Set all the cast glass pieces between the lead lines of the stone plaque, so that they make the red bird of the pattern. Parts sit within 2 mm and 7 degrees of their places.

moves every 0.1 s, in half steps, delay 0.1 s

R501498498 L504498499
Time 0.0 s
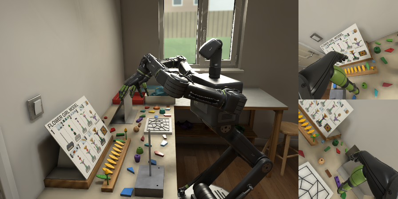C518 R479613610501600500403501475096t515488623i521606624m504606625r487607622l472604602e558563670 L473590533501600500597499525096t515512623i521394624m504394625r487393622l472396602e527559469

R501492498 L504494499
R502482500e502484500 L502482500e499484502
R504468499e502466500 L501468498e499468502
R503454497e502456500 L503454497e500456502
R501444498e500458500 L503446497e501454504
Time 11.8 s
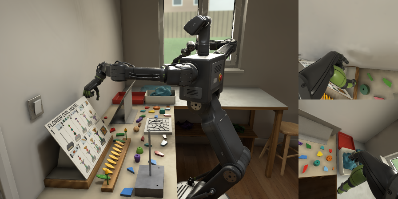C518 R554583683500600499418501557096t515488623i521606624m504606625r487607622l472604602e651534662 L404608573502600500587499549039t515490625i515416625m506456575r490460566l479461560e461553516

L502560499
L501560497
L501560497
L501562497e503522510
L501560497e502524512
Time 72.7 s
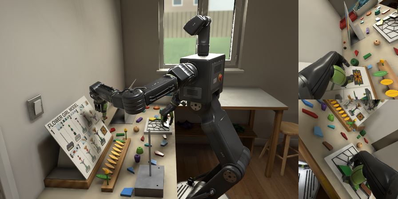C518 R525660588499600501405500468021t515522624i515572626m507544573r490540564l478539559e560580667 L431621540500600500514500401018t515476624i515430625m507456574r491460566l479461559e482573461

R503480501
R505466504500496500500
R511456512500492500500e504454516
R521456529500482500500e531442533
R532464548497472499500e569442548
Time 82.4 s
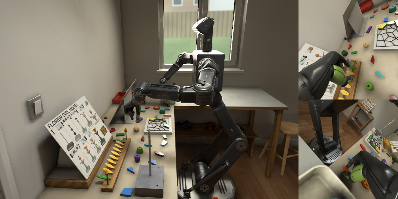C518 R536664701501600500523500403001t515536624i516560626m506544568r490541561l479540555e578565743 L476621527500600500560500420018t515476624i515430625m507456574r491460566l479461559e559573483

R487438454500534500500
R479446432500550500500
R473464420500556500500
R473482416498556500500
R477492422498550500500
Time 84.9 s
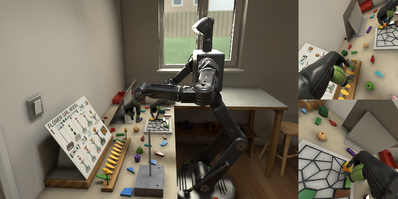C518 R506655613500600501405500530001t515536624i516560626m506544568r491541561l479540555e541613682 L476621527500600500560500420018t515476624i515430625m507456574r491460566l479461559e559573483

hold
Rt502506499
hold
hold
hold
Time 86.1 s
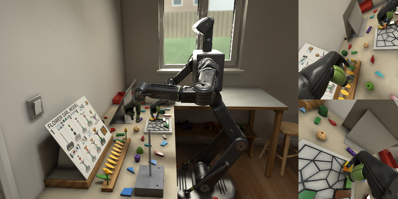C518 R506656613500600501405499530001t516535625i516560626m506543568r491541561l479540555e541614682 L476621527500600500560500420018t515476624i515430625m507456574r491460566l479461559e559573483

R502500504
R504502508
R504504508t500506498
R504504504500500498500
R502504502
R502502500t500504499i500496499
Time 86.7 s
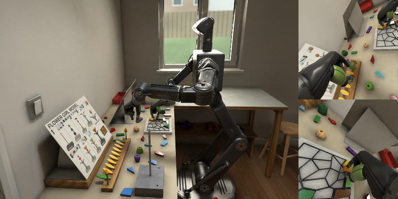C518 R507657614501600501405500530001t515536625i516560626m506543568r491541561l479540555e542614683 L476621527500600500560500420018t515476624i515430625m507456574r491460566l479461559e559573483

Rt500501500i500499500
Rt500499500i500501500
Rt500497500i500503500 L502498502
Rt501495500i500506500
Rt500495500i499506500m500500502r500500502l500500502
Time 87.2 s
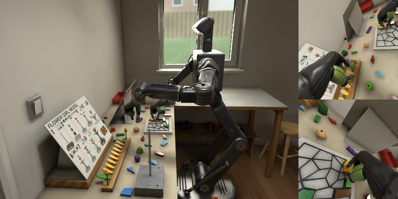C518 R507657614501600501405500530005t515533625i516561626m506543568r491541561l479540555e542614683 L476621527500600500560500420018t515476624i515430625m507456574r491460566l479461559e559573483

Rt500498500i499505500m500499503l500499502
Rm500499503r499500503l500499503
Rm500500502l500500502
Rm500500502r500500502l500500502
Ri499501500m500500502r500500502
Rm500501502
Rt500500499
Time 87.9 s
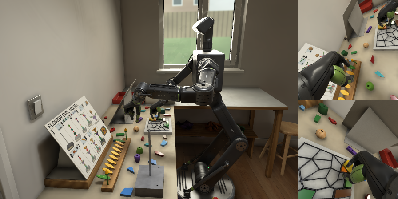C518 R507657614501600501405500530010t515530625i515565625m507543573r490541565l479539559e542614683 L476621527500600500560500420018t515476624i515430625m507456574r491460566l479461559e559573483

Rt500494499i500506499
R500494504t500487500i500515499
R498488510i500515499
R490482530500502502500i500506500
R481480554500504502500i500499501e497480544
R467484582500506500500i500497501e503472568
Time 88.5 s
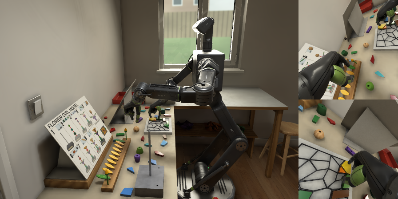C518 R506656616500600501405500531029t515518625i515580624m506544574r490541566l479539559e542613686 L476621527500600500560500420018t515476624i515430625m507456574r491460566l479461559e559573483

R457490605500508500500e513470582
R455494613500510500500i500499500e521470584
R453496615500510500500e525468580
R453496615500508500500e527464574
R455496615500508500500e529464568
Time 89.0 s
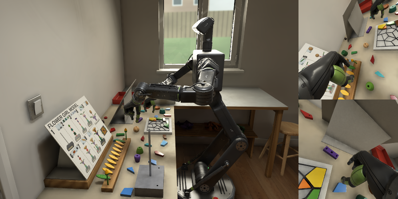C518 R494654643501600501407500538029t515517625i515577625m506544574r490541566l479539559e546605706 L476621527500600500560500420018t515476624i515430625m507456574r491460566l479461559e559573483

R457498613500508500500e529466560
R457502605500508502500e527470548
R465510586500508502500
R477516560500506500500
R490516532
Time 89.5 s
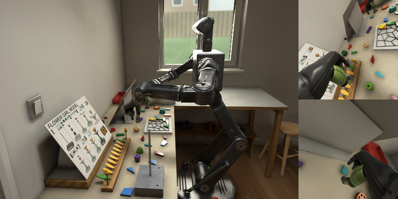C518 R482655671501600501410500544029t515517625i515577625m506544574r490541566l479539559e553597720 L476621527500600500560500420018t515476624i515430625m507456574r491460566l479461559e559572483

R498510512
hold
R502502500
hold
hold
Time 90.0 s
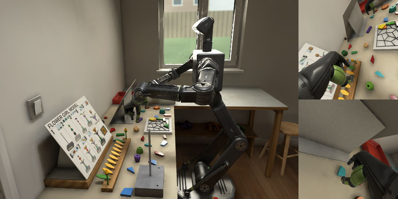C518 R481658675502600501411501545029t515517625i515577625m506544574r490541566l479539559e554597721 L476621527500600500560500420018t515476624i515430625m507456574r491460566l479461559e560572483

R502498502
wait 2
R502506502500502502500
R502516502
R502524500498502500500
R502526500498502500500
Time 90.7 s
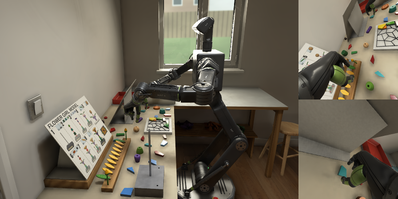C518 R481661675501600501411500546029t515517625i515577625m506544574r490541566l479539559e554598721 L476621527500600500560500420018t515476624i515430625m507456574r491460566l479461559e559572483

R502522502
R502518502
R502510502
hold
hold
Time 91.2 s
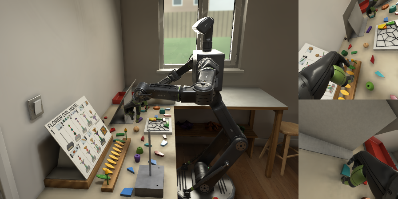C518 R481666675501600501412501547029t515517625i515577625m506544574r490541566l479539559e555600719 L476621527500600500560500420018t515476624i515430625m507456574r491460566l479461559e559572483

Rt499506500i500495500
hold
Rt500505500i500495500
Rt500505500i500495500
Rt500505500i500495500
Rt500501500i500499500
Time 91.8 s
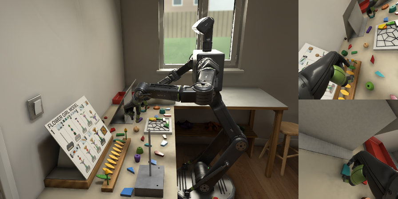C518 R481666675501600501412501547019t515523625i515571626m507544574r490541566l479539559e555600719 L476621527500600500560500420018t515476624i515430625m507456574r491460566l479461559e559572483

Rt501505499i501496499m500500499l500500499
Rt501506498i501494498m500500497r500500497l501500497
Rt501508498i501493499
Rm500500497r500500497l501501497
Rt500507499m500500497r500500497
Rm500500497l500501498
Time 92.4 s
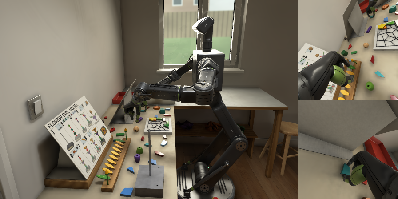C518 R481666675501600501412501547017t515525624i515570626m507544571r490541563l479539556e555600719 L476621527500600500560500420018t515476624i515430625m507456574r491460566l479461559e559572483

hold
R502496502m500500498r500501498l500501499
R502488502
R502476500
R504460494500494500500
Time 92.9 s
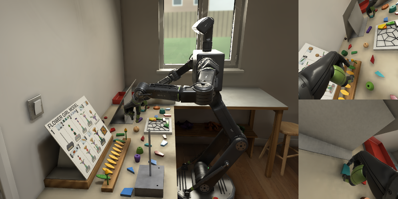C518 R481664675501600501412500547017t515525625i515570626m507544567r490542559l479541554e555600719 L476621527500600500560500420018t515476624i515430625m507456574r491460566l479461559e559572483

R508448486500484500500e494474516
R514454470500468500500
R517466452500452500500
R523484440500442500500
R525494432498438500500
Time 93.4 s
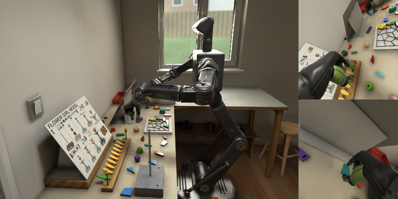C518 R483654666501600501402500521017t515525625i515570626m507544567r490542559l479541554e555595723 L476621527500600500560500420018t515476624i515430625m507456574r491460566l479461559e559573483

R527498428498436498500
R525498428498436500500e484486498
R525498428498434500500
R525498430498434500500
R525498430498436500500
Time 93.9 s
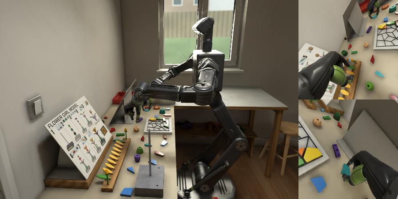C518 R490654647501600501408501461017t515525625i515570626m507544567r490542559l479541554e552592723 L476621527500600500560500420018t515476624i515430625m507456574r491460566l479461559e559573483

R525498430498436500500
R525498430498436500500
R525496428498436500500
R523496430498438500500e448474461
R523498430498436500500
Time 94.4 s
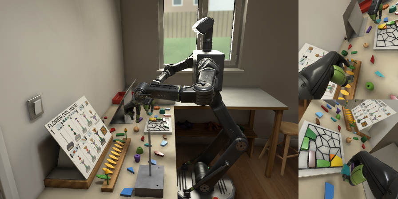C518 R496654627501600501446501416017t515525625i515570626m507544567r490542559l479541554e542588717 L476621527500600500560500420018t515476624i515430625m507456574r491460566l479461559e559573483

R525498430500436502500
R525498428500436502500
R525498430500436500500
R525498430498434500500
R525498430498434500500
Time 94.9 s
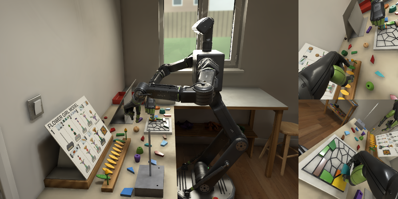C518 R503654608500600501503501400017t515525625i515570626m507544567r490542559l479541554e529585701 L476621527500600500560500420018t515476624i515430625m507456574r491460566l479461559e560573483

R525500430500436500500
R523500432500436502500t501506499m500500499
R521500436498440502500
R519502450498450500500
R514504468500464500500
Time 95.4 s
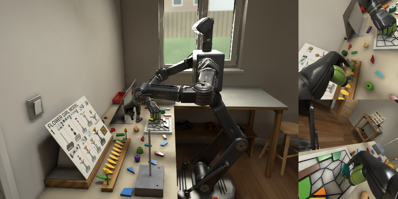C518 R509654589500600500558500418017t515525625i515570626m507544566r490542559l479541554e523589677 L476622527500600500560500420018t515476624i515430625m507456574r491460566l479461559e560573483

R506504486500482502500
R504502496500494502500
hold
hold
R502498502500500500500
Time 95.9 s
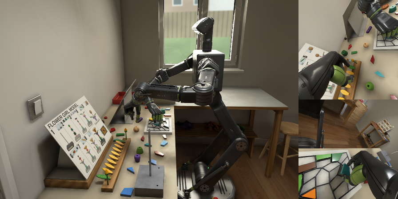C518 R510655586500600500567500426017t515525625i515570626m507544566r490542559l479541554e522590669 L476621527500600500560500420018t515476624i515430625m507456574r491460566l479461559e559573483

hold
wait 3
R502502500
R504506500
R504510500e500498492
R502510502
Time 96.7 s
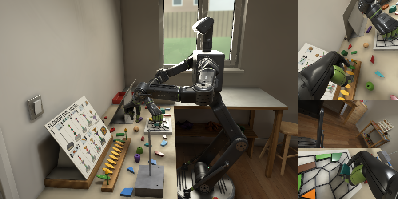C518 R510656586500600500567500426017t515525625i515570626m507544566r490542559l479541554e523591668 L476621527500600500560500420018t515476624i515430625m507456574r491460566l479461559e559573483

R502508502
R502508502t501505499i500495499
R502504502t500502500i500498500
Rt500499500i500501500
Rt500497500i501503500
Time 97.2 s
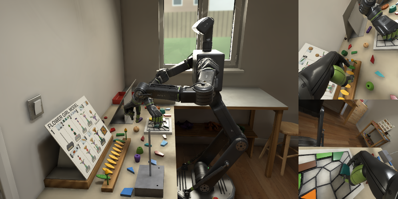C518 R510659586500600500567500426018t515524625i515570626m507544566r490542559l479541554e523591667 L476621527500600500560500420018t515476624i515430625m507456574r491460566l479461559e559572483

Rt500496500i501504500
Ri500503500
Ri500501500m500500504r500500502l500499502
Ri499500500m500500506l500499504
Rm500500506l500499504
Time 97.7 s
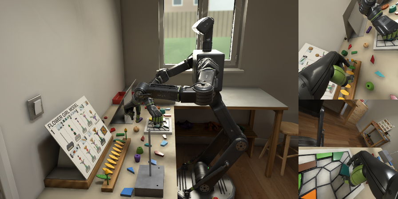C518 R510659586500600500567500426024t515520625i516574626m507544567r490542560l478541554e523591667 L476621527500600500560500420018t515476624i515430625m507456574r491460566l479461559e559572483

Rm500500504r500500502l501499503
Ri500499500
Rr500500502
Rr500500502l500500501
Rt500502500i500498500m500500501r500499503
R504494504t500507499i500493499m500500499r500499501l500500499
R504488510t500502500i500498500m500500501r500499501l501500500
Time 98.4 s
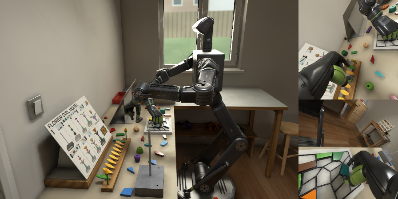C518 R510659586500600500567500426023t515520625i515573626m507543574r490541565l479539559e523591667 L476621527500600500560500420018t515476624i515430625m507456574r491460566l479461559e559572483

R510482530500506500500t500501500i500499500
R519478554500512500500i500501500r500500501l500500501
R527484584500518500500
R533490604500522500500e525490620
R537496614498522500500e537486624
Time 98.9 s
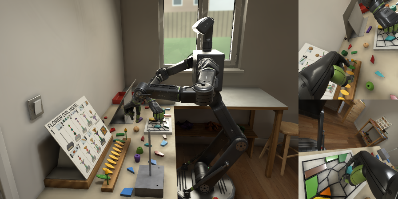C518 R513655597499600501561501421019t515524625i515571625m507543574r490540566l479539560e524590682 L476621527500600500560500420018t515476624i515430625m507456574r491460566l479461559e559572483

R537496616498522498500e549486619
R537498618500524498500e561486615
R537500616502524498500e571482609
R535500614500522500500e577476599
R533502606500520500500
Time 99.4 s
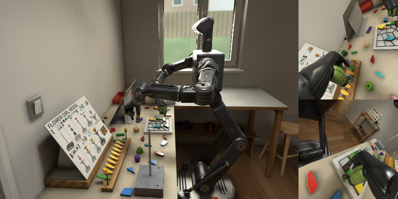C518 R522655628500600500543500409019t515524625i515571625m507543575r490540566l479539560e539585715 L476621527500600500560500420018t515476624i515430625m507456574r491460566l479461559e560573483

R527508584500518498500
R519512558500514498500
R510510532
R504508512502502500500
hold
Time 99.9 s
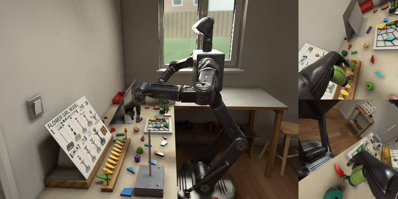C518 R528657647500600499529499404019t515524625i515571625m507543575r490540566l479539560e555582730 L476621527500600500560500420018t515476624i515430625m507456574r491460566l479461559e559573483

hold
R502498502
hold
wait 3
R508508504
R512518506
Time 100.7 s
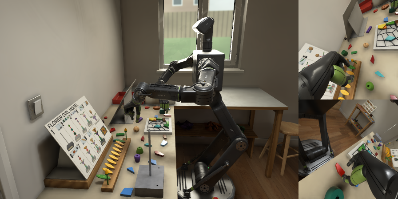C518 R528658647500600500529500404019t515524625i515571625m507543575r490540566l479539560e555582730 L476621527500600500560500420018t515476624i515430625m507456574r491460566l479461559e559573483

R512524506
R508526504
R506524502
R502518500
R502510500
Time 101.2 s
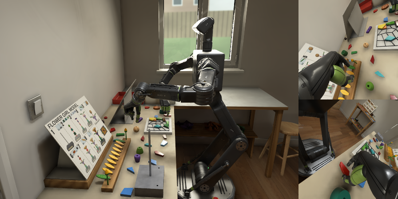C518 R530664648500600500529500404019t515524625i515571625m507543575r490540566l479539560e556585730 L476621527500600500560500420018t515476624i515430625m507456574r491460566l479461559e559573483

hold
R502498502
Rt500506500i500495500
hold
Rt500506500i500495500
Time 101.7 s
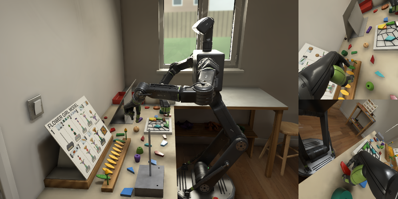C518 R530666648500600500529500404014t515526625i515568625m507543575r490540566l479539560e556585729 L476621527500600500560500420018t515476624i515430625m507456574r491460566l479461559e559573483

Rt500505500i500495500
Ri500495500
Rt500503499i500497499m499500499
Rt500505498i501494498m500500497r500500497l500500498
Ri501495498l501500497
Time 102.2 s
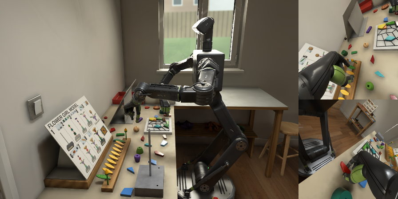C518 R530666648500600500529500404009t515530625i515564626m506544574r490540566l479539560e556585729 L476621527500600500560500420018t515476624i515430625m507456574r491460566l479461559e559573483

Rt501508498i501493498m500500497r500500497
Ri501494499m500500497r500500497l501500497
Rm500500497r500500497
R502496502m500500497
R502488502m500500497r499501498l500501499
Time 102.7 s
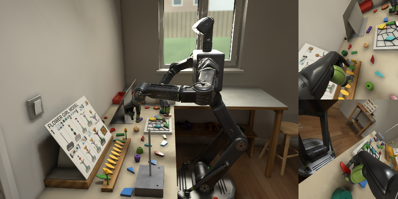C518 R530666648500600500529500404008t515531624i516564626m507544569r490540561l479539555e556585729 L476621527500600500560500420018t515476624i515430625m507456574r491460566l479461559e559573483

R502476500
R500460492500506500500
R498448480500516500500
R492454458500534500500
R487468438500550500500
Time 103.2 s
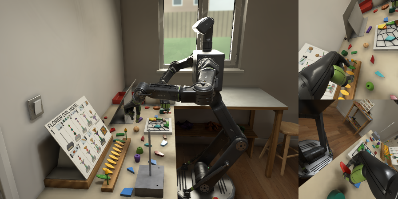C518 R529657645500600501521501402008t515531624i516564626m507544567r490541559l479540554e556582730 L476621527500600500560500420018t515476624i515430625m507456574r491460566l479461559e559573483

R485484422500558500500e482536472
R485494414500562500500e484564458
R483500410498566500500
R481500410498566502500
R479498408500566502500
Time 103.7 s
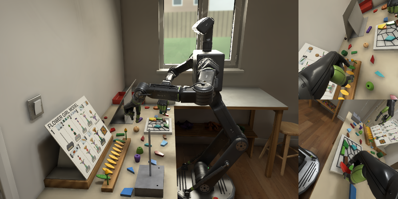C518 R524654623500600501466501406008t515531624i516564626m507544567r490541559l479540554e551593722 L476622527500600500560500420018t515476624i515430625m507456574r491460566l479461559e559573483

R479500408500568502500
R479502412500568502500
R483502418500564502500
R487504436500552502500
R491506456500538502500e501530424
